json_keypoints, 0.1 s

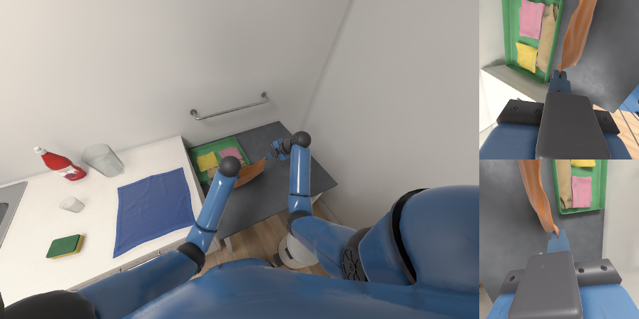R 594 -247 985, 38 39 -84, 82 27 50, 2. L 525 -41 986, 46 -2 -89, -86 -28 -44, 2. Base. Head -10 52. Camera 105 -13 1630, 60 -11 -79, -17 -98 0
{"right": {"points": [547.7, -294.4, 1085.1, 584.6, -250.1, 979.3, 602.6, -244.3, 990.3]}, "left": {"points": [469.9, -39.1, 1092.2, 515.7, -44.5, 980.9, 534.4, -38.4, 990.5]}, "base": [0.0, 0.0, 0.000], "head": [-0.176, 0.909]}

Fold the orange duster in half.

{"right": {"points": [538.7, -296.8, 1078.2, 574.6, -253.0, 971.8, 593.6, -246.8, 983.2]}, "left": {"points": [461.3, -42.9, 1085.7, 505.5, -47.7, 973.7, 525.5, -41.2, 983.7]}, "base": [-0.2, -0.1, 0.000]}
